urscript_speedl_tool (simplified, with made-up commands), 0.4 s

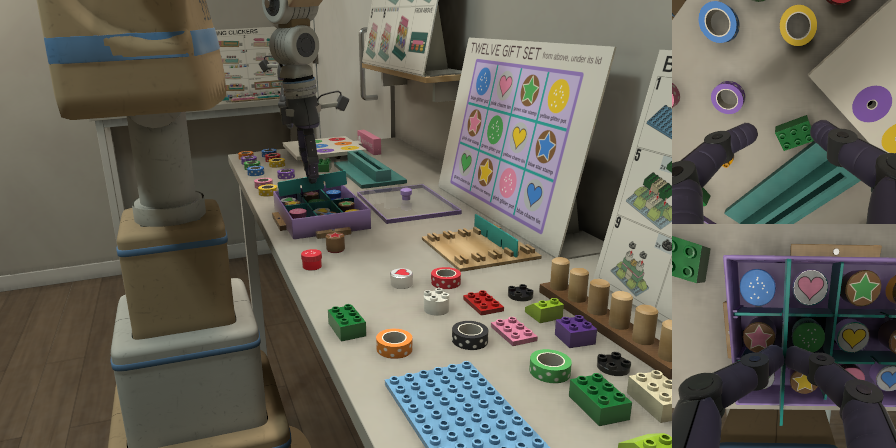R -60 291 1116, 7 100 2, 24 0 -97, 0, tips 0 -7 145, 0 7 146. L -107 241 1450, 0 100 0, 44 0 90, 38, tips 0 27 146, 0 -27 147. Base. Camera 363, -2 33 94, 100 5 0

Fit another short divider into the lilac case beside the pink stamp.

right: speedl(in_tool([-0.007, -0.001, 0.009, 0.00, 0.00, 0.00]), a=5)
right: rq_move(255)
right: set_thumb([0.000, 0.000, 0.000])
right: set_index([0.000, 0.000, 0.000])
left: speedl(in_tool([0.000, 0.000, 0.000, 0.00, 0.00, 0.00]), a=5)
left: rq_move(178)
left: set_thumb([0.000, 0.000, 0.000])
left: set_index([0.000, 0.000, 0.000])
set_base([0.000, 0.000, 0.000])
